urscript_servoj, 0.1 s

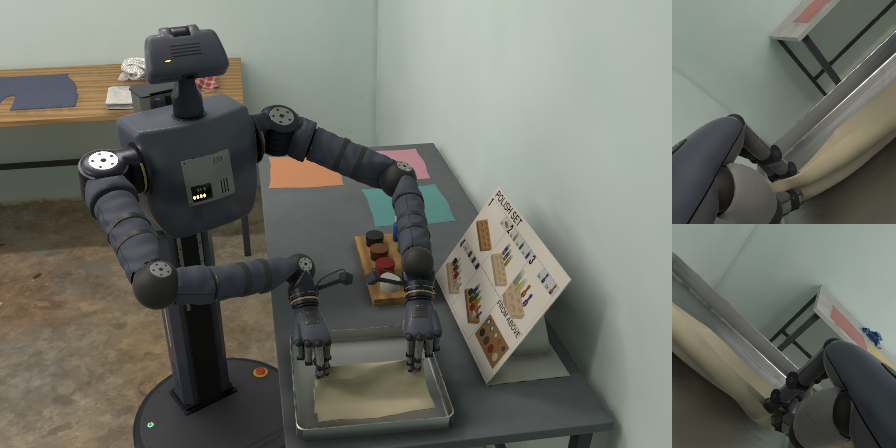R joints 73 8 -100 91 23 -98 107, 571 1 66, 25 -14 -96, 90 -33 28, 0, tips 11 39 123, 25 45 124, 6 53 124, -10 43 56, -22 42 51. L joints 63 43 -76 79 73 -29 -5, 676 169 67, 24 -14 -96, -74 61 -28, 0, tips 17 -34 124, 24 -48 125, 8 -47 126, -10 -43 56, -22 -42 51. Torso joints 669. Base. Camera 1489 -616 1070, -70 50 -50, 59 81 -1
servoj([1.2775, 0.1431, -1.7380, 1.5943, 0.3986, -1.7146, 1.8757]) # right
rq_move(255) # right
set_thumb([0.011, 0.039, 0.123]) # right
set_index([0.025, 0.045, 0.124]) # right
set_middle([0.006, 0.053, 0.124]) # right
set_ring([-0.010, 0.043, 0.056]) # right
set_little([-0.022, 0.042, 0.051]) # right
servoj([1.1019, 0.7435, -1.3298, 1.3845, 1.2776, -0.4994, -0.0877]) # left
rq_move(255) # left
set_thumb([0.017, -0.034, 0.124]) # left
set_index([0.024, -0.048, 0.125]) # left
set_middle([0.008, -0.047, 0.126]) # left
set_ring([-0.010, -0.043, 0.056]) # left
set_little([-0.022, -0.042, 0.051]) # left
set_torso([0.669])
set_base([0.000, 0.000, 0.0000])

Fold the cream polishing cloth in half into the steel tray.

servoj([1.3329, 0.1659, -1.6845, 1.6385, 0.4953, -1.7298, 1.8418]) # right
set_thumb([0.017, 0.058, 0.116]) # right
set_index([0.020, 0.037, 0.120]) # right
set_middle([0.005, 0.046, 0.121]) # right
set_ring([-0.011, 0.043, 0.056]) # right
set_little([-0.022, 0.041, 0.051]) # right
servoj([1.1688, 0.7588, -1.3273, 1.4240, 1.2931, -0.6183, -0.0509]) # left
set_thumb([0.018, -0.057, 0.116]) # left
set_index([0.020, -0.038, 0.121]) # left
set_middle([0.004, -0.037, 0.120]) # left
set_little([-0.021, -0.041, 0.051]) # left
